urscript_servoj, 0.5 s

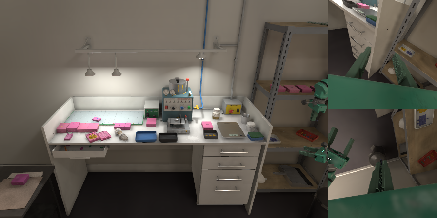R joints -5 -57 58 104 131 134 -74, 279 -211 923, 0 0 -100, 50 -87 0, 3. L joints -70 -38 24 78 73 55 97, 292 -44 786, 90 -33 -28, -34 -94 0, 58. Torso joints 448. Base. Camera 426 1376 1633, 49 -75 -44, -84 -54 0
servoj([-0.0857, -0.9882, 1.0180, 1.8122, 2.2803, 2.3355, -1.2988]) # right
rq_move(248) # right
servoj([-1.2168, -0.6705, 0.4147, 1.3567, 1.2705, 0.9617, 1.6997]) # left
rq_move(113) # left
set_torso([0.448])
set_base([0.000, 0.000, 0.0000])

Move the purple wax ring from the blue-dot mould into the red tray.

servoj([-0.0854, -0.9908, 1.0197, 1.8080, 2.2868, 2.3259, -1.2926]) # right
rq_move(255) # right
servoj([-1.2164, -0.6712, 0.4215, 1.3466, 1.2665, 0.9614, 1.7052]) # left
set_torso([0.397])
